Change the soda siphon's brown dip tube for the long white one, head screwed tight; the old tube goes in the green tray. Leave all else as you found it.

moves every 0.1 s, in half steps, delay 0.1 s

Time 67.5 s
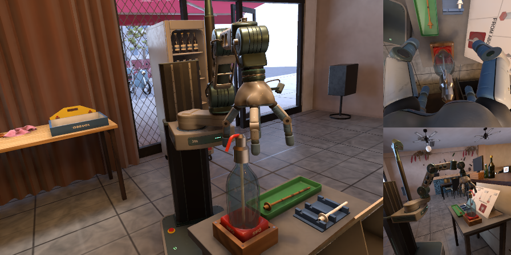C516 R541557407500599486472486405154t500411657i584500658m500584658r416500658e532489486

R561488486486500502500i504500499m500504499r496500499
R544494482489500500500r496500499
R528500484496496500500
R523502488499492503500
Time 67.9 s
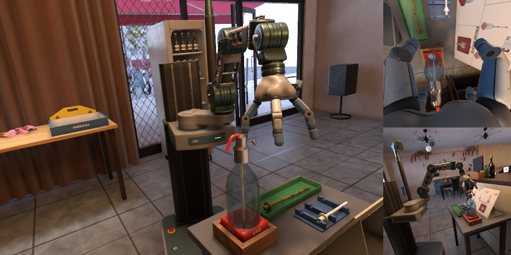C516 R552555405499597477472477407158t500411657i588500658m500588658r412500658e539488491

R524502486502486504500i501500500m500501500
R528504480503482503500
R522504469504478505500r502500501
R511506459502474506500r504500502
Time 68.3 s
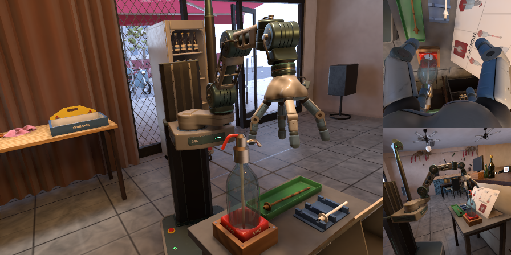C516 R558556401499598478483478404160t500411657i589500657m500589657r409500657e541491486

R489506457502470506500r505500503
R465506462505468507500r505500502e483524457
R443504478505468507500
R432504498504468505500r500500499
